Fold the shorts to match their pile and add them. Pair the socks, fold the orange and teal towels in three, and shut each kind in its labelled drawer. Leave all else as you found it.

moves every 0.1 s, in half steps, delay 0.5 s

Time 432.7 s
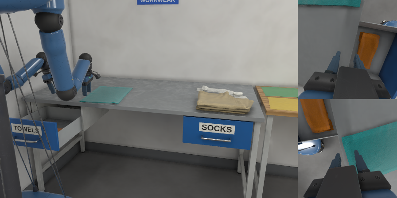C517 R404617668492598519523483596044e397589583 L350617681523597511477516404044e302588608

R578510536493498498500 L579508533490498492500
R580512537491498498500 L579512535492498492500
R580512539493498498500 L581514535492498492500
R576514538493498498500 L577516534492498492500
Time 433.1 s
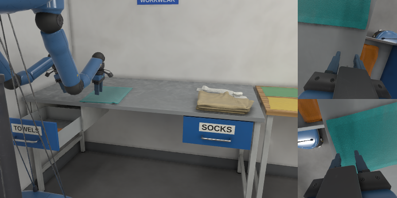C517 R422618675493599512522490597044e404584595 L368618687529596504479511403044e310583619

R561512529 L561514529494498493500
R540508520498500499500 L542510520497500495500
R519504509498500499500 L521504509499500496500
hold
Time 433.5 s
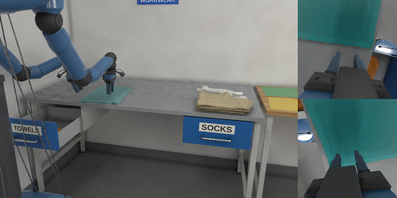C517 R439620683494600505520496598044e413575607 L386620694535594497481504402044e321573631

hold
hold
R500500500
R500504500 L498502501
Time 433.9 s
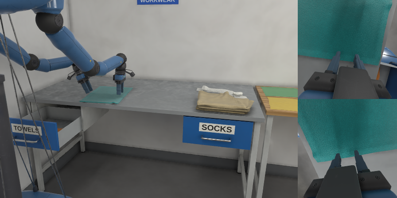C517 R452623690494600501519500598044e422564617 L399623700538592492482499402044e330560641

R499508502 L498508501
R497514503 L498512501
R495520503 L496516501
R494520502 L496516501
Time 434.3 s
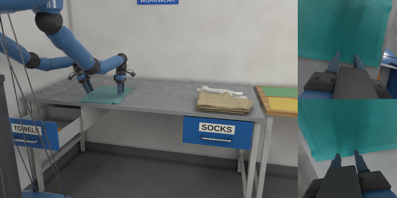C517 R454623690495600500519500598044e422563618 L401623701540591492482499402044e331559641

R496514501502500499500 L499512502502500499500
R498508501 L498506501
R500504500
hold
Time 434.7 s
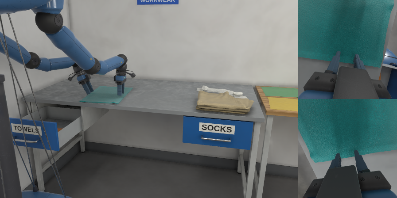C517 R453625691495600500519501598044e422562618 L400625701540591492482500402044e330559642

L500500500
hold
hold
R500500500 L502500499
